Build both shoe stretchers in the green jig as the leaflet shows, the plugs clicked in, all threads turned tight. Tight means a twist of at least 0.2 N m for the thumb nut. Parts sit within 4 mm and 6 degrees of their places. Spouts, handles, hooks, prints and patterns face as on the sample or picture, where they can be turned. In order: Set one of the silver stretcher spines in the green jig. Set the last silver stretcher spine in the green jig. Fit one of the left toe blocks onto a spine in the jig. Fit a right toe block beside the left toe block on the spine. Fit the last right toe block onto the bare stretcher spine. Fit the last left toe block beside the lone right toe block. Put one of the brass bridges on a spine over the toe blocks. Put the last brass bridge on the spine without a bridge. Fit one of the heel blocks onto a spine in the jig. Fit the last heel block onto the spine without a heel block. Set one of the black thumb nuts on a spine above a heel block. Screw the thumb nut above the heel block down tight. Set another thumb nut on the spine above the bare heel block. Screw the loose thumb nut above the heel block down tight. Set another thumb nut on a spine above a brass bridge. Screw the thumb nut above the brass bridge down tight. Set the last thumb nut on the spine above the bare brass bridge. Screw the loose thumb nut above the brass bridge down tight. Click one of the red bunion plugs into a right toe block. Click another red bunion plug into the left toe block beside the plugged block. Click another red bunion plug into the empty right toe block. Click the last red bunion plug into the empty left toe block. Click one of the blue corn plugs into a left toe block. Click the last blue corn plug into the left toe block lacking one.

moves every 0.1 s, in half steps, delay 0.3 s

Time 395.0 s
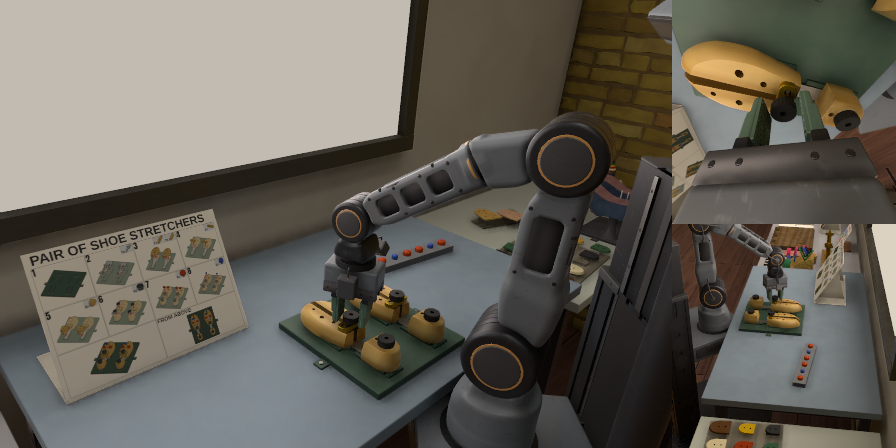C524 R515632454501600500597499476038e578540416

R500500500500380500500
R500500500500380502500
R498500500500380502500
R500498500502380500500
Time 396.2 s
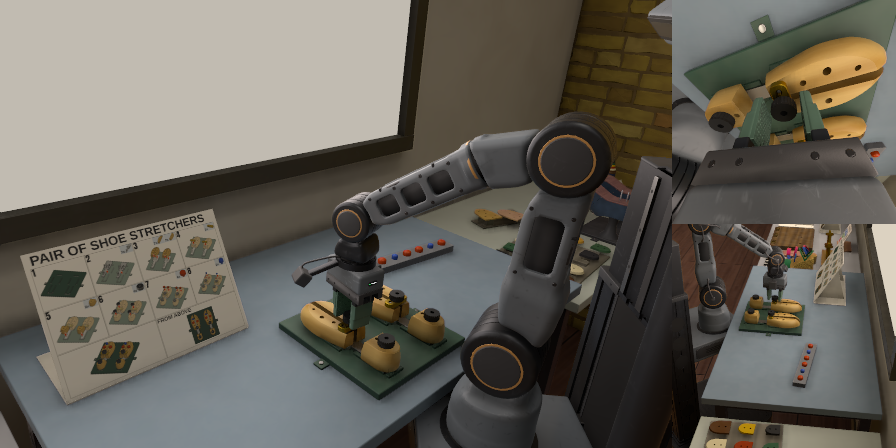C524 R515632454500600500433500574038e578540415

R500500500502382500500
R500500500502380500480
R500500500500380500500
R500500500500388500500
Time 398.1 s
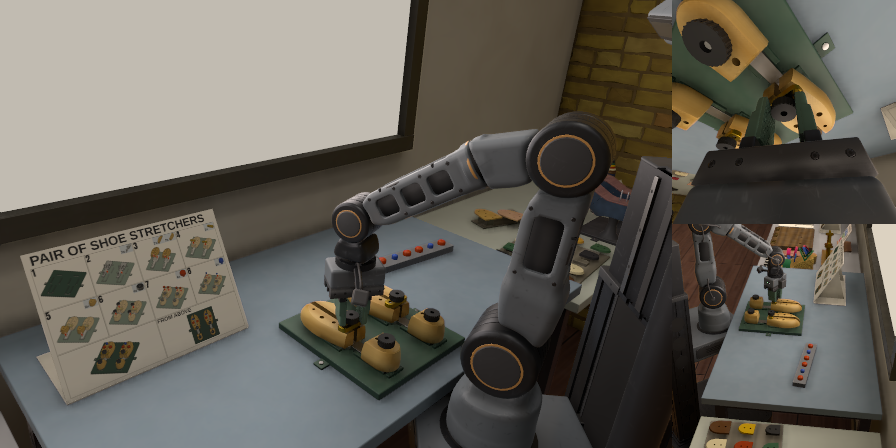C524 R515632454500600500401500488028e578540416

R500500500498618500500
R500500500500618500500
R500500500500620500500
R500500500500620502500
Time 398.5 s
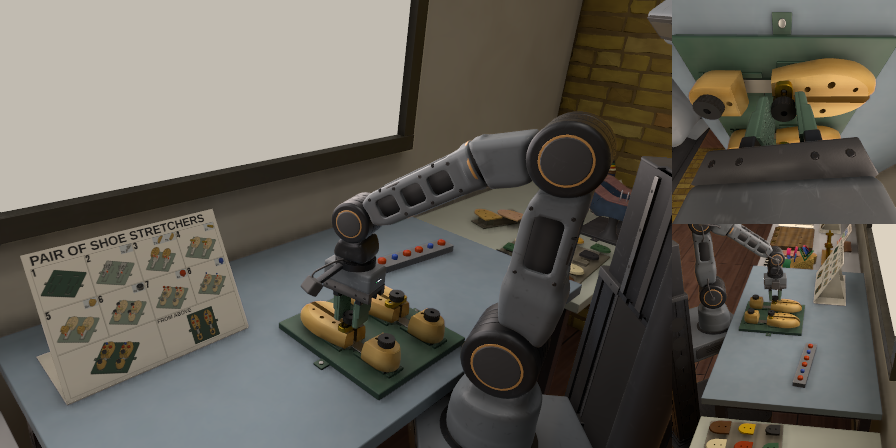C524 R515632454501600500425500566028e578540416

R500500500500620502500
R500500500498618500500
R500500500500620502500
R500500502500620502500
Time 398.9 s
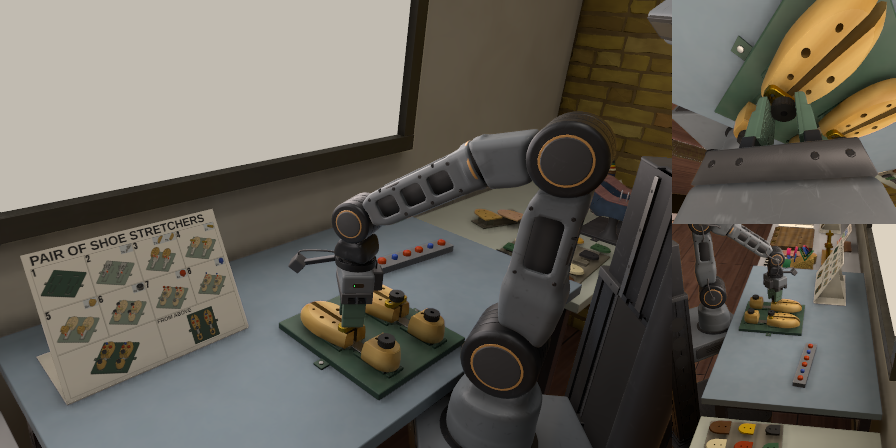C524 R515632454501600500501500600028e578540416

R500500502500620500500
R500500502500618500500
R500500502500618500500
R500500502500620502500
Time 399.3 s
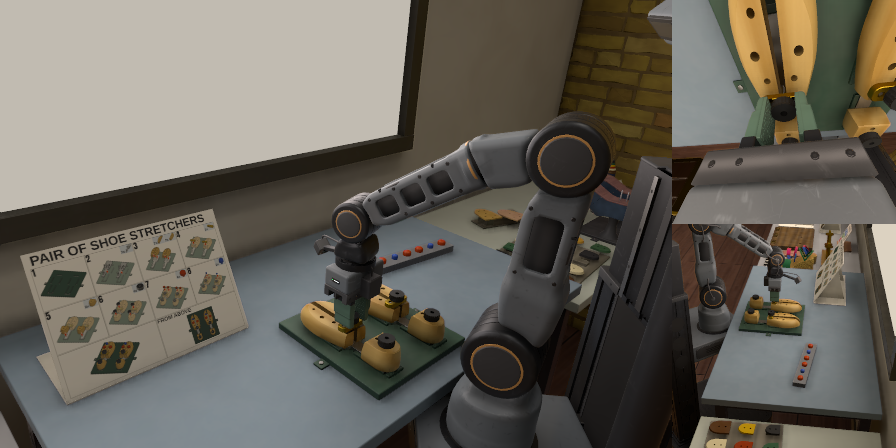C524 R515632454501600500576499565028e578540416

R500500502500620500500
R500500502500620500500
R500500500502620500500
R500500500500620500500
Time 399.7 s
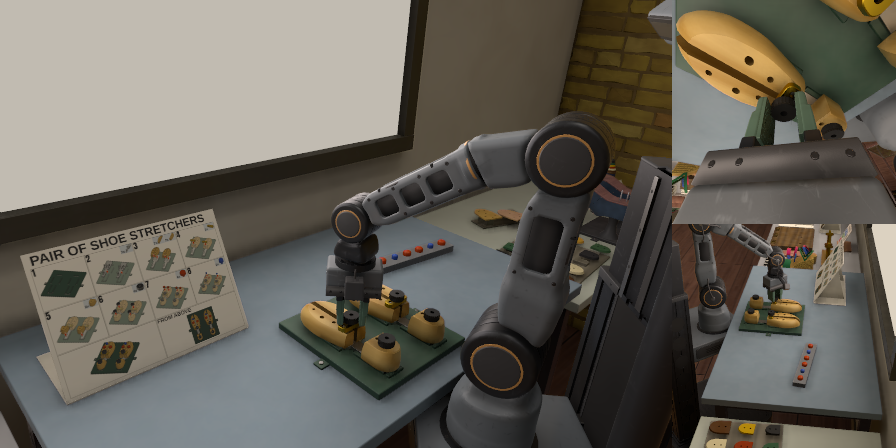C524 R515632454501600500599499487028e578540416

R500500500500618500500
R500500500500620500500
R500500500500620500500
R500500500500610500500
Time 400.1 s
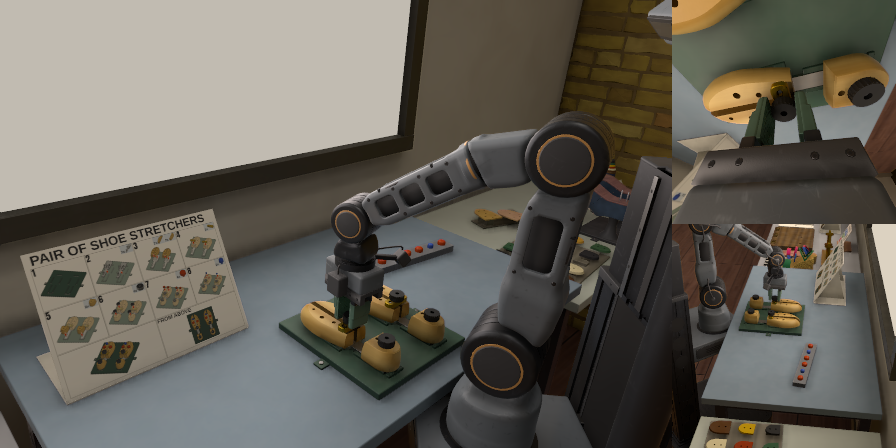C524 R515632454501600500555499417028e578540416

R500500500500572500500
R500500500500528500500
hold
hold
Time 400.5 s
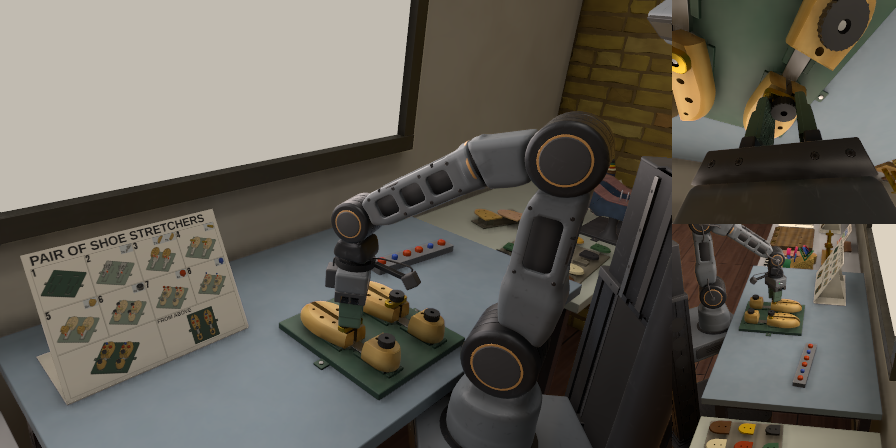C524 R515632454501600500476500403028e578540416

R500500500500500500510
hold
hold
hold
R500500500500492500500
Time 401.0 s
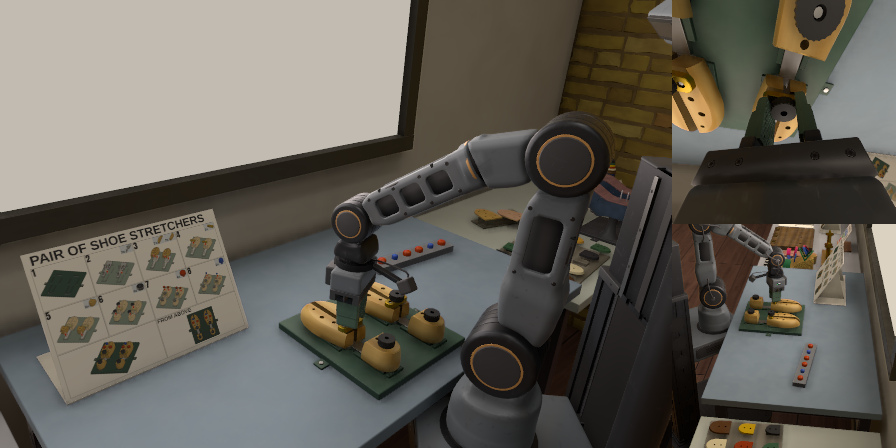C524 R515632454501600500464500407028e578540416

R500500500500454500500
R500500500500410500500
R500500500500386500500
R500500500500382500500
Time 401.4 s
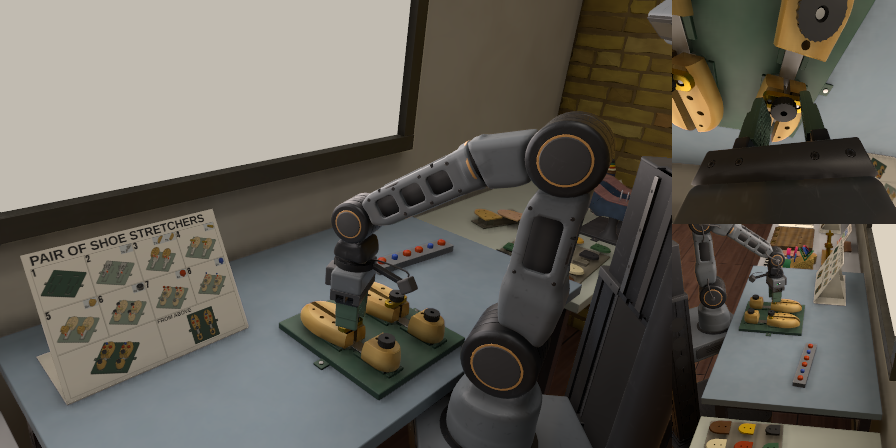C524 R515632454501600500469500405038e578540416

R500498500500382500500
R500498500500380500500
R500500500500380502500
R500500500500382502500
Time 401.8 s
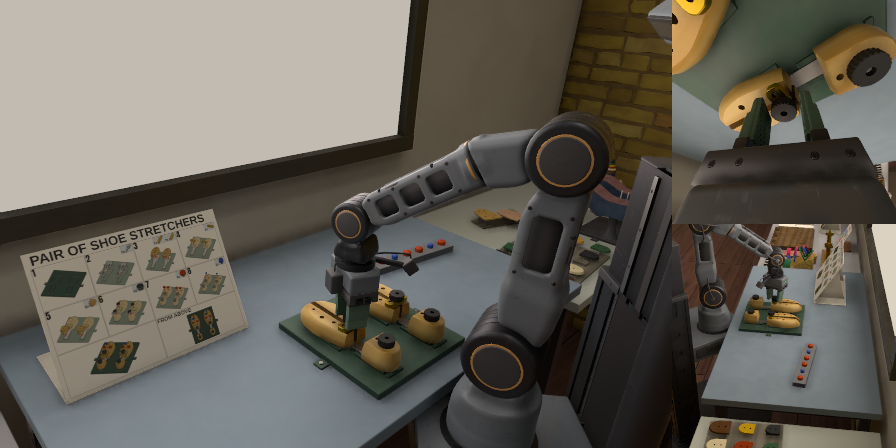C524 R515632454501600500546499411038e578540416

R500500502502382500500
R500500502502380500500
R500500500500380500500
R500500500500382500500
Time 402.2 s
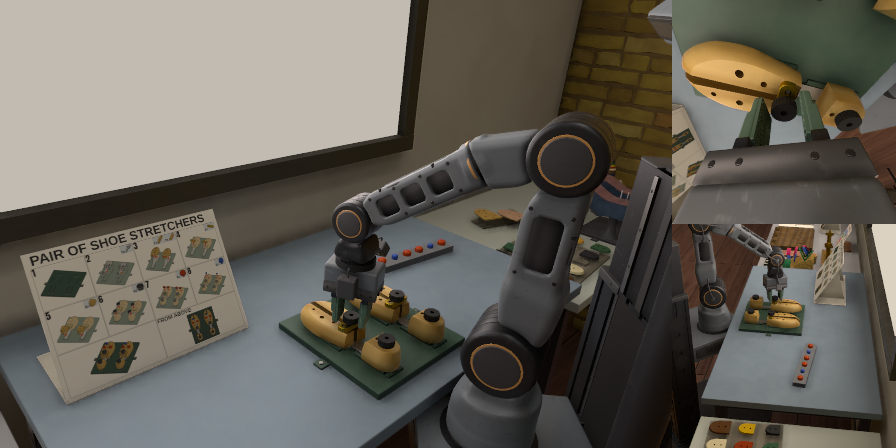C524 R515632454500600500597500475038e578540416

R500500500500380500500
R500500500500382500500
R500500500502380500500
R500500500502382500500
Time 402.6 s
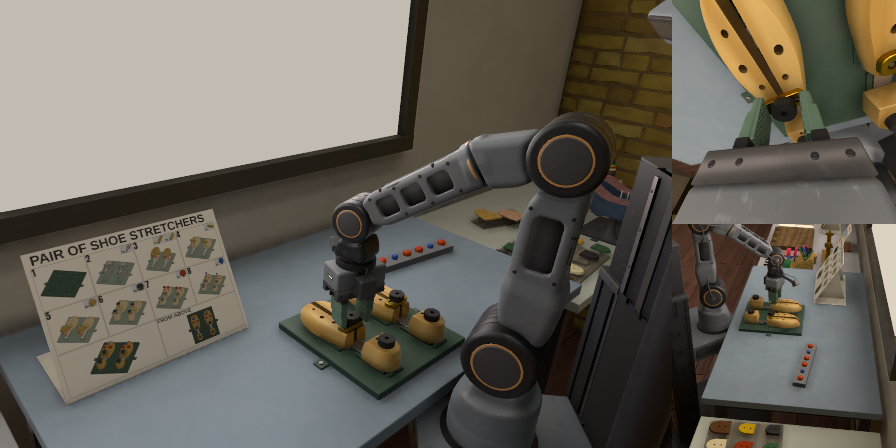C524 R515632454500600500582500557038e578540416

R500500500502380500500
R500500500500382498500
R500500500500382498500
R500500500500382500500
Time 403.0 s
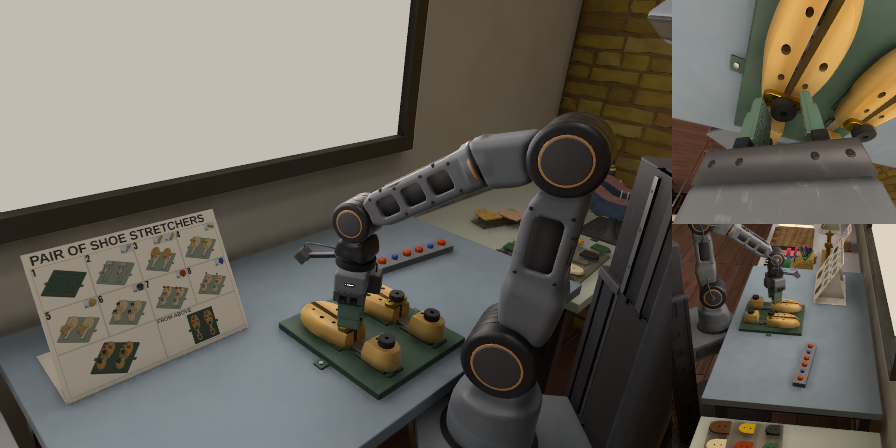C524 R515632454500600500511500599038e578540416

R500500500500380500500
R500500500500380500500
R500500500500380500500
R500500500500380502500
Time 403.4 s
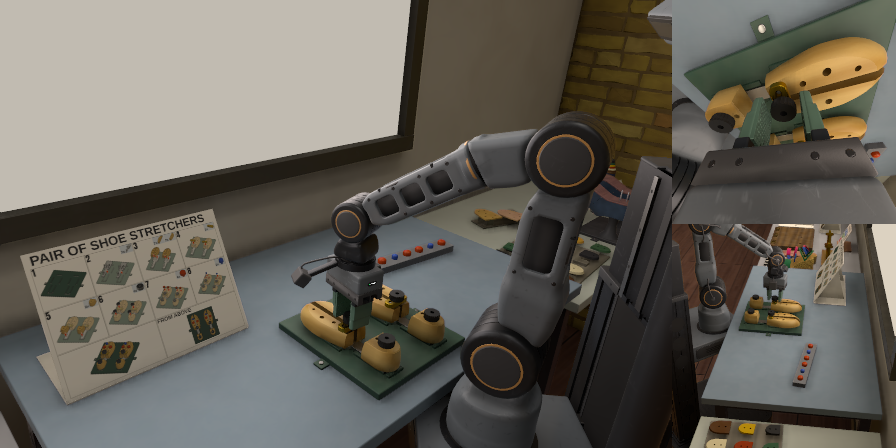C524 R515632454500600500433500575038e578540416

R500500500500382500500
R500500500502382500480
R500500500502382500500
R500500500500388500500
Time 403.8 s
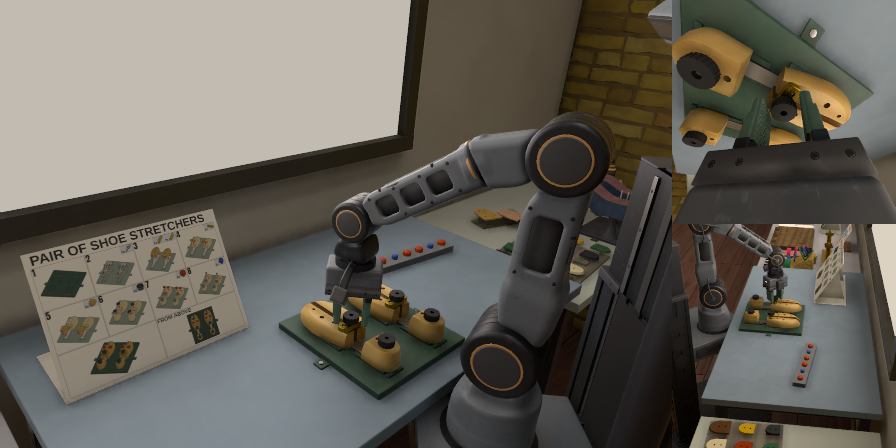C524 R515632454500600500400500498038e578540416

R500500500500428500500
hold
hold
R500500500500500500500
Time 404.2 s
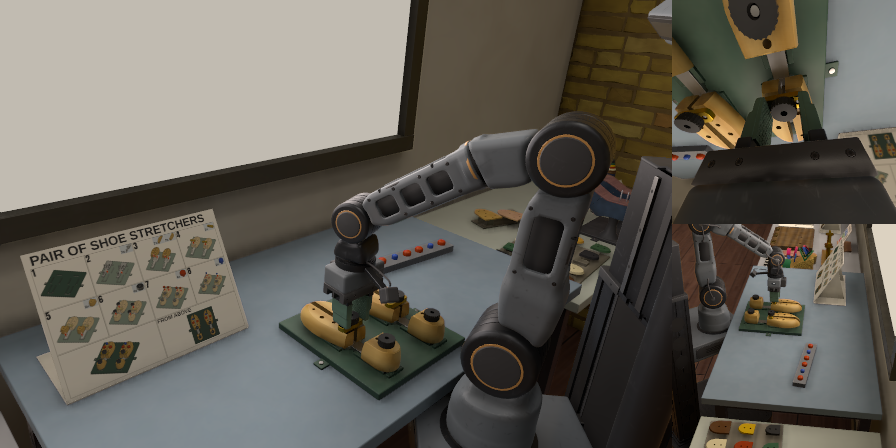C524 R515632454501600500431501428030e578540416

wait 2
R500500500500548500500
R500500500500594500500
R500500500500618500500
R500500500500618500500
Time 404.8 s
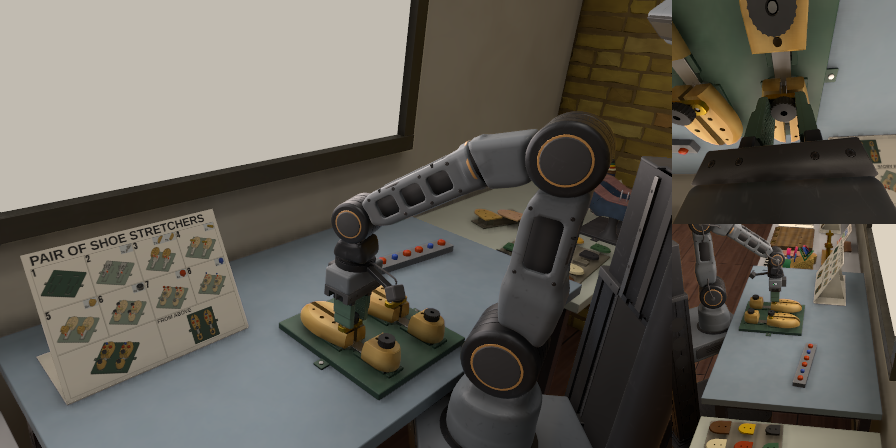C524 R515632454501600500433501425028e578540416

R500500500500618500500
R500500500500618502500
R500500500500620502500
R500500500500620500500
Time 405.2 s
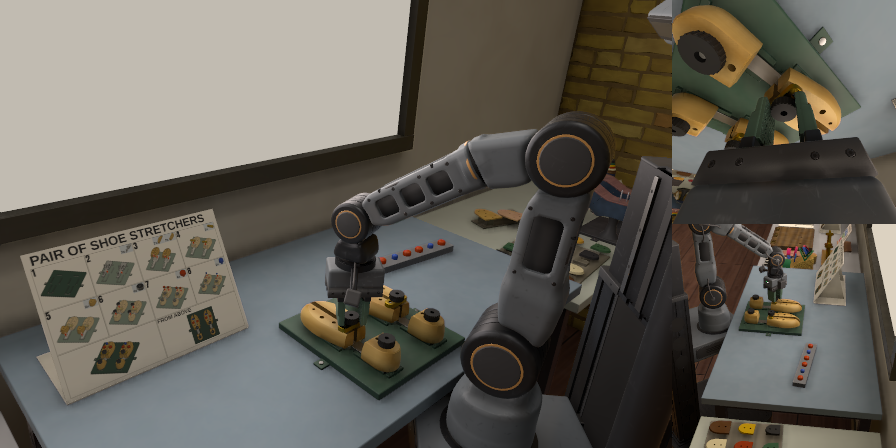C524 R515632454501600500400501498028e578540416

R498500500500620500500
R498500500500618502500
R498500500500620502500
R500500500500620502500
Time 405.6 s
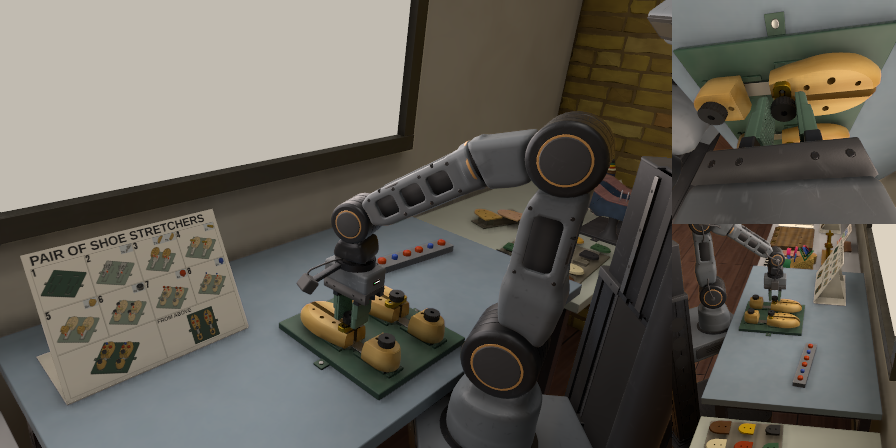C524 R515632454501600500433501574028e578540416

R500500500500620502500
R500500500500618500500
R500500502500618500500
R500500502500618502500
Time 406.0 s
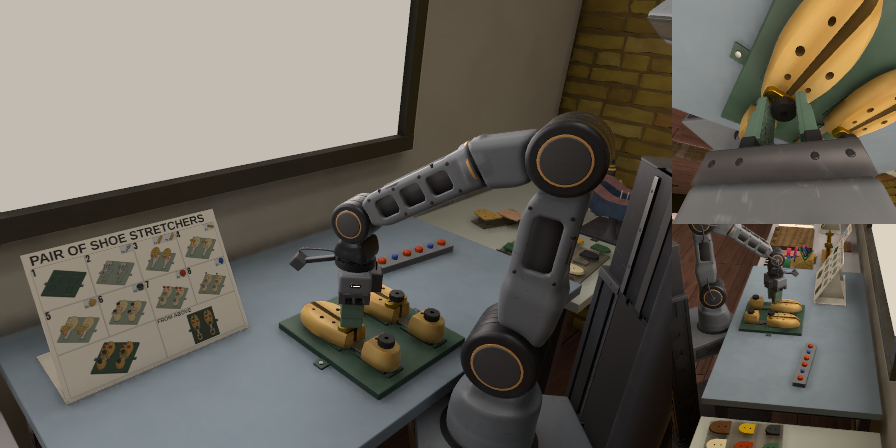C524 R515632454501600500511500599028e578540416

R500500502500620500500
R500500500500620500500
R500500500500618500500
R500500502500620500500
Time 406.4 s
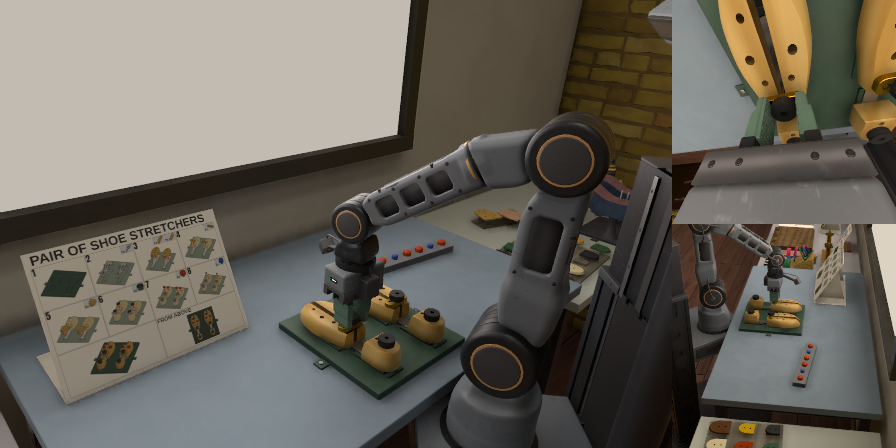C524 R515632454501600500582500557028e578540416

R500500502500620500500
R500500502500618500500
R500500500500620500500
R500500500500620500500
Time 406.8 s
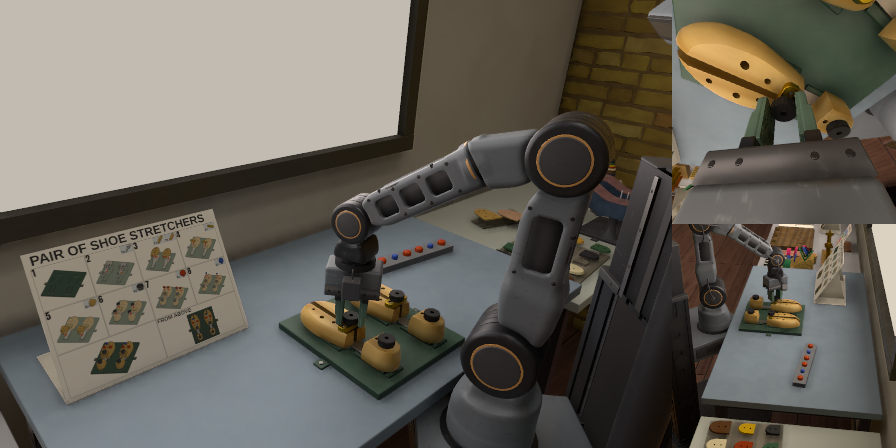C524 R515632454501600500597499476028e578540416

R500500500500620500500
R500500500500618500500
R500500500500618500500
R500500500500610500500
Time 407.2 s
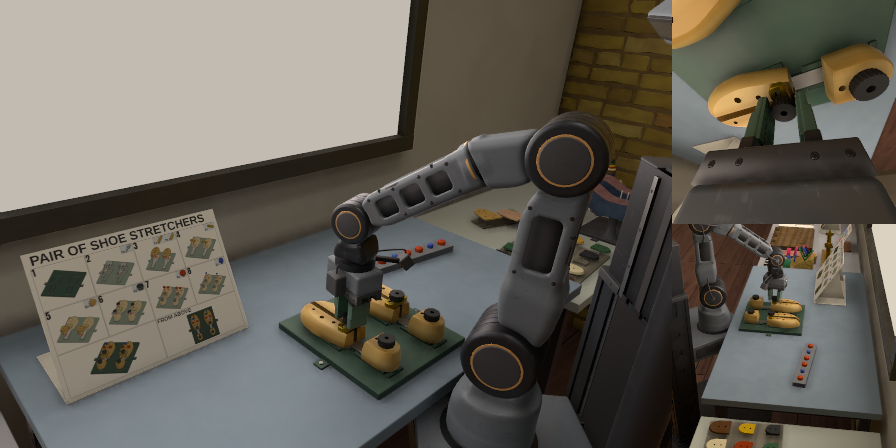C524 R515632454501600500546500411028e578540416

R500500500500572500500
hold
hold
hold
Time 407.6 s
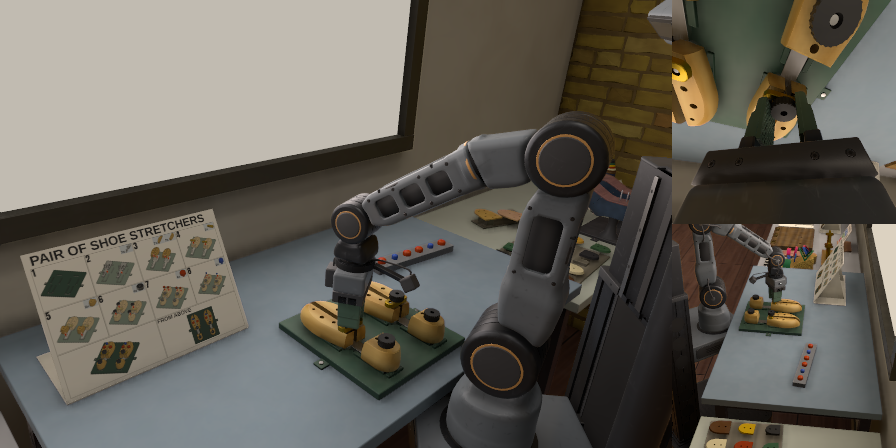C524 R515632454501600500469500405028e578540416

R500500500500500500510
R500500500500500500509
hold
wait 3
R500500500500474500500
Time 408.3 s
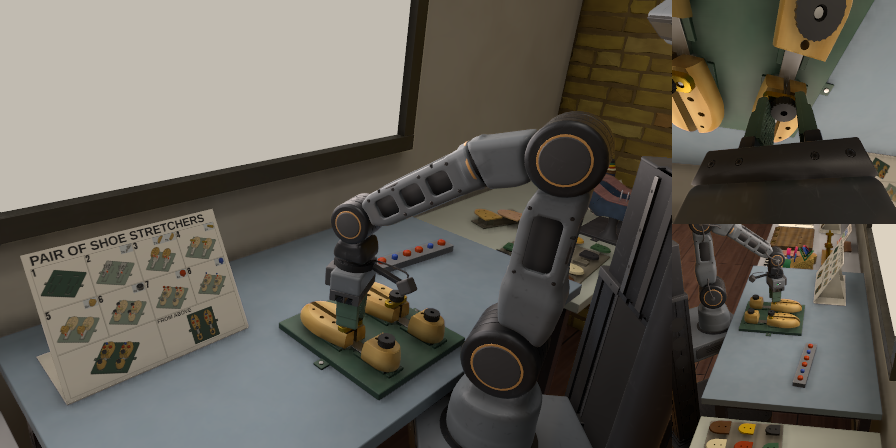C524 R515632454501600500464500407032e578540416

R500500500500430500500
R500500500500396500500
R500500500500382500500
R500500500500382500500
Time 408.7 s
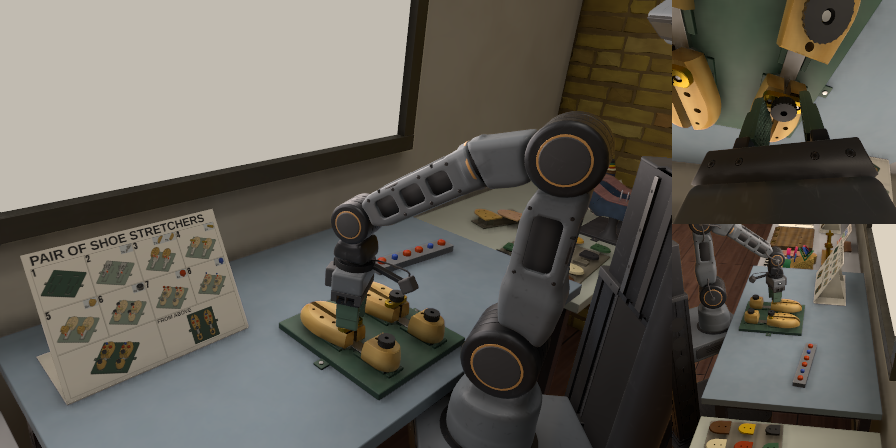C524 R515632454501600500476500403037e578540416

R500500500500380500500
R500500500500380500500
R500500500500380500500
R500500500500382500500
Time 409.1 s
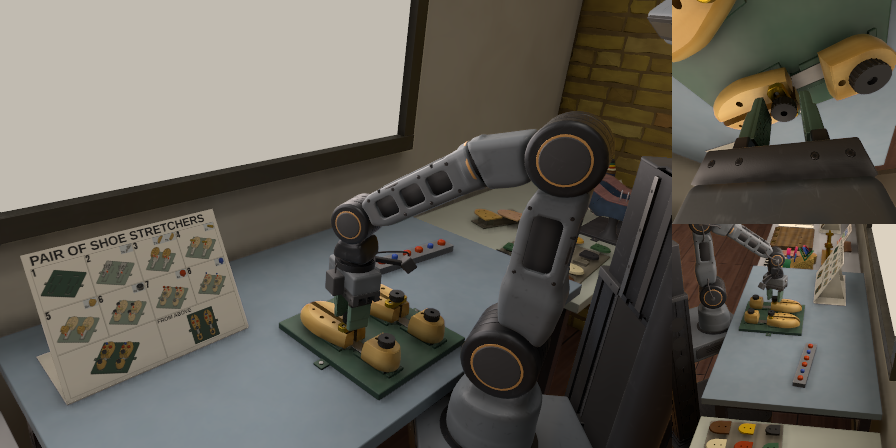C524 R515632454501600500555500416037e578540416

R500500500500380500500
R500500500500380500500
R500500500500382500500
R500498500500380500500
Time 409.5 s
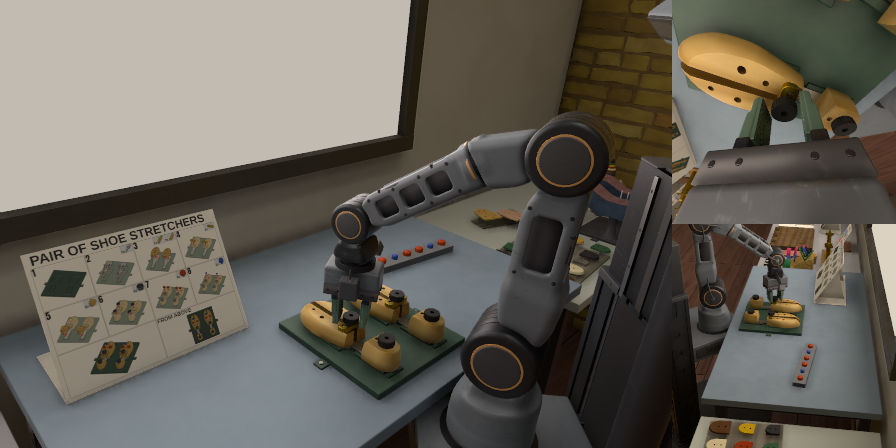C524 R515632454500600500599500486037e578540416

R500498500500380500500
R500500500500380500500
R500500500502380500500
R500500500502380500500
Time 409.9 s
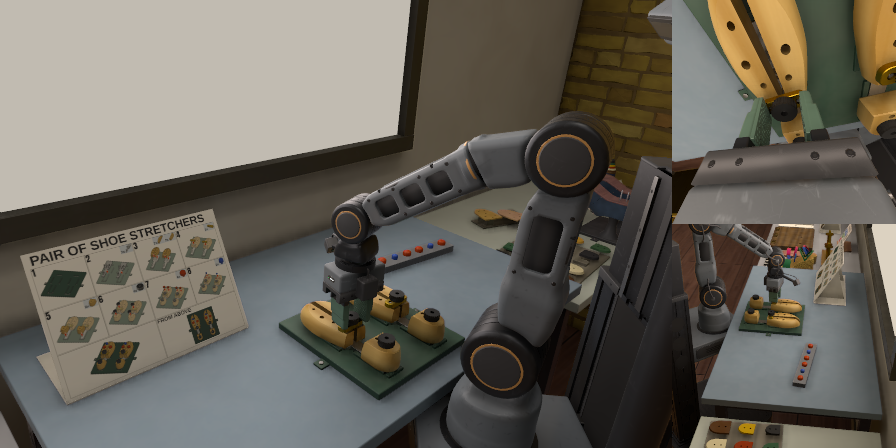C524 R515632454500600500576500565037e578540416

R500500500500382500500
R500500500500382500500
R500500500500380500500
R500500500500380500500
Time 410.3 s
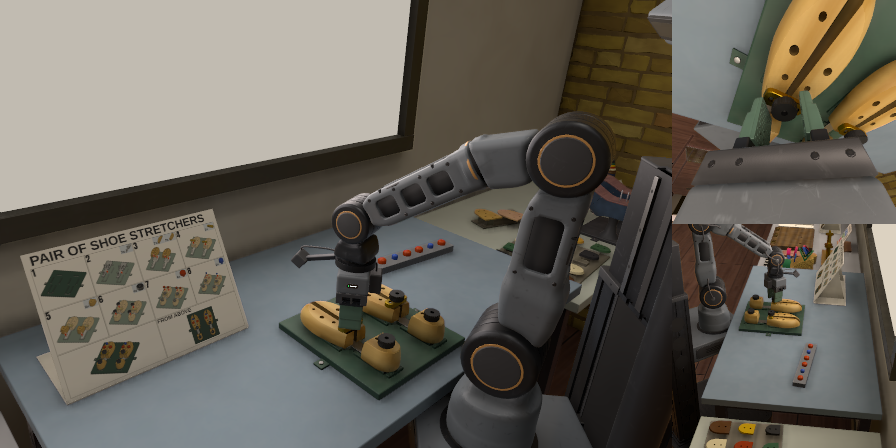C524 R515632454500600500501500600037e578540416

R500500502500380500500
R500500502502380500500
R500500500502380500500
R500500498500382500500
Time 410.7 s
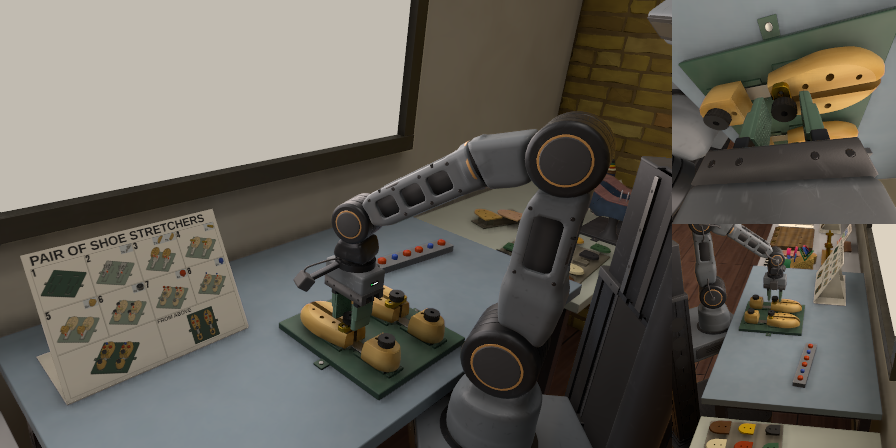C524 R515632454500600500426500567037e578540416

R500500500500380500500
R500500500500380500481
R500500500500380500500
R500500500500406500500
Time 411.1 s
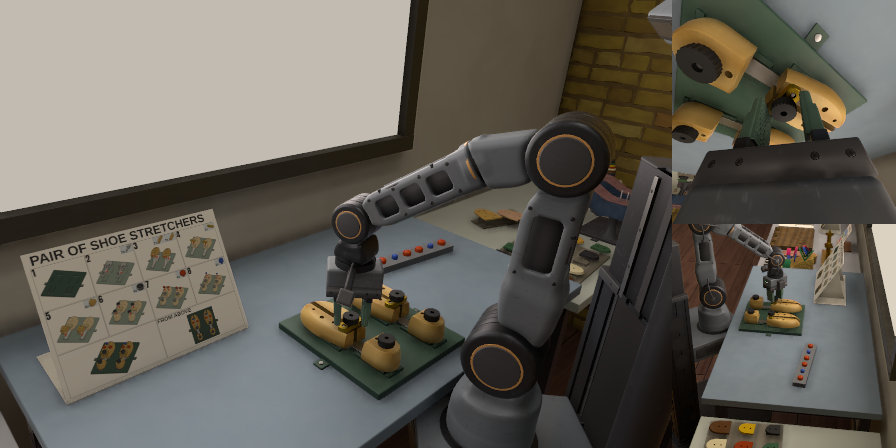C524 R515632454500600500401500488037e578540416

R500500500500452500500
hold
hold
hold
